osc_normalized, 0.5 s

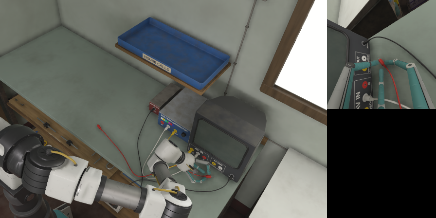R 589 -509 25, 45 -51 -73, -48 55 -68, 21, tips 0 -17 199, 15 9 199, -15 8 199. Base. Camera -183 -690 1283, 58 34 -74, 57 -81 8

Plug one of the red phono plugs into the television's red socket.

[-0.002, -0.004, -0.052, 0.000, 0.000, 0.000, 0.76, 0.000, 0.000, 0.000, 0.000, 0.000, 0.000, 0.006, 0.007, 0.005, 0.000, 0.000, 0.000]
